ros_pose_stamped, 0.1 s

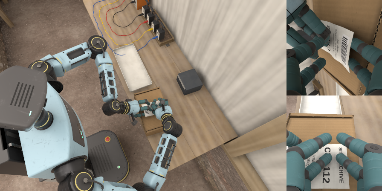R 514 8 108, 12 82 -56, 99 -12 3, 6, tips 18 -11 131, 19 11 131, -19 10 131, -19 -12 131. L 441 3 116, 74 -11 -67, -66 9 -75, 35, tips 18 29 130, 19 -22 131, -19 -21 131, -19 29 130. Base. Camera 283 -329 1101, 16 38 -91, 90 -43 -1
right_pose: {position: {x: 0.5143, y: 0.0082, z: 0.1075}, orientation: {x: -0.657, y: -0.589, z: -0.361, w: 0.301}}
right_gripper: {position: 0.0061}
right_thumb: {thumb_x: 0.0185, thumb_y: -0.0112, thumb_z: 0.1310}
right_index: {index_x: 0.0186, index_y: 0.0111, index_z: 0.1314}
right_middle: {middle_x: -0.0186, middle_y: 0.0102, middle_z: 0.1307}
right_ring: {ring_x: -0.0186, ring_y: -0.0115, ring_z: 0.1310}
left_pose: {position: {x: 0.4415, y: 0.0027, z: 0.1159}, orientation: {x: -0.598, y: 0.689, z: -0.311, w: 0.266}}
left_gripper: {position: 0.0346}
left_thumb: {thumb_x: 0.0183, thumb_y: 0.0290, thumb_z: 0.1303}
left_index: {index_x: 0.0186, index_y: -0.0218, index_z: 0.1308}
left_middle: {middle_x: -0.0186, middle_y: -0.0215, middle_z: 0.1306}
left_ring: {ring_x: -0.0186, ring_y: 0.0291, ring_z: 0.1305}
base: {forward: 0.0000, left: 0.0000, turn_left: 0.000}

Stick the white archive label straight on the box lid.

right_pose: {position: {x: 0.5150, y: 0.0084, z: 0.1026}, orientation: {x: -0.658, y: -0.589, z: -0.360, w: 0.300}}
right_gripper: {position: 0.0060}
right_thumb: {thumb_x: 0.0185, thumb_y: -0.0111, thumb_z: 0.1314}
right_middle: {middle_x: -0.0186, middle_y: 0.0110, middle_z: 0.1313}
right_ring: {ring_x: -0.0186, ring_y: -0.0111, ring_z: 0.1315}
left_pose: {position: {x: 0.4399, y: 0.0026, z: 0.1162}, orientation: {x: -0.598, y: 0.690, z: -0.310, w: 0.264}}
left_gripper: {position: 0.0087}
left_thumb: {thumb_x: 0.0183, thumb_y: 0.0152, thumb_z: 0.1283}
left_index: {index_x: 0.0186, index_y: -0.0045, index_z: 0.1253}
left_middle: {middle_x: -0.0186, middle_y: -0.0052, middle_z: 0.1256}
left_ring: {ring_x: -0.0186, ring_y: 0.0088, ring_z: 0.1260}
base: {forward: 0.0001, left: 0.0000, turn_left: 0.000}
